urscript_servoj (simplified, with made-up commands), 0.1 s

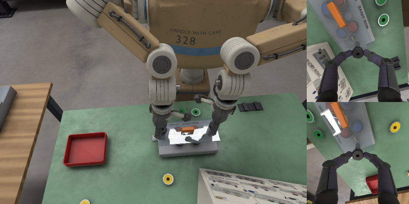R joints 129 8 -132 102 -48 29 -159, 392 -151 107, 0 0 -100, 94 -34 0, 25, tips 0 -21 146, 0 20 147. L joints 113 -7 -106 83 -74 24 160, 375 30 105, -1 0 -100, -94 34 1, 25, tips 0 21 146, 0 -21 146. Torso joints 484. Base. Camera 702 -147 731, -56 -5 -82, -3 100 -5
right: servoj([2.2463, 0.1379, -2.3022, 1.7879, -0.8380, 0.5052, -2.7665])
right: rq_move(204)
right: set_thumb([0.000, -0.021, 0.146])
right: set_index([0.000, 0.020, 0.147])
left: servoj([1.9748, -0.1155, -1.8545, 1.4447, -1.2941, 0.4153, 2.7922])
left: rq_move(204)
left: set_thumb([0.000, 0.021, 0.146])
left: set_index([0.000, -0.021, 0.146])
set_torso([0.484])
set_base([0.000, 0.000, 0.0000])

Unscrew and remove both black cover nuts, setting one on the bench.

right: servoj([2.2517, 0.1383, -2.3001, 1.7875, -0.8401, 0.5110, -2.7668])
right: rq_move(234)
right: set_thumb([0.000, -0.005, 0.140])
right: set_index([0.000, -0.005, 0.136])
left: servoj([1.9801, -0.1151, -1.8518, 1.4438, -1.2973, 0.4206, 2.7904])
left: rq_move(234)
left: set_thumb([0.000, 0.006, 0.140])
left: set_index([0.000, 0.003, 0.136])
